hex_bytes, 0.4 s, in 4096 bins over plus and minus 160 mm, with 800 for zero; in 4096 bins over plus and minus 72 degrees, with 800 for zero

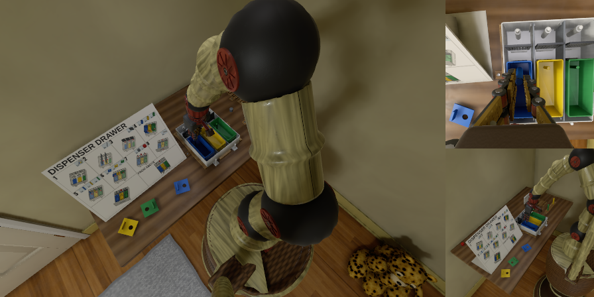R -119 736 486, -16 97 17, 75 0 66, 13. Base. Camera 857, 0 87 49, 100 0 0

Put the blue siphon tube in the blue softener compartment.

8378008298077D0802FFE800800800
